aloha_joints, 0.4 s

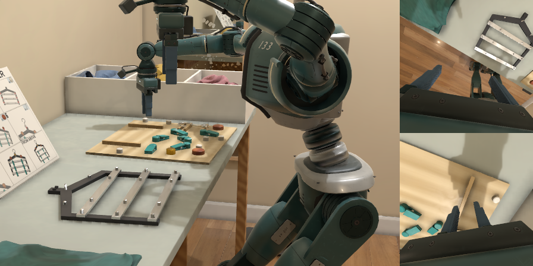R joints 69 84 -76 78 90 -83 -20, 390 -589 64, 0 1 -100, 23 -97 -1, 34. L joints 145 63 -115 104 -61 109 -140, 371 330 346, 0 0 -100, 0 -100 0, 110. Torso joints 347. Base. Camera 451 1630 556, -11 -96 -25, -99 11 2
[2.539, 1.101, -2.002, 1.807, -1.058, 1.907, -2.441, 1.00, 1.206, 1.473, -1.324, 1.359, 1.566, -1.455, -0.346, 0.31, 0.347, 0.000, 0.000, 0.000]

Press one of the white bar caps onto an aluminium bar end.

[2.539, 1.100, -2.002, 1.806, -1.057, 1.908, -2.441, 1.00, 1.317, 1.376, -1.430, 0.987, 1.592, -1.457, -0.549, 0.31, 0.346, 0.000, 0.000, 0.000]
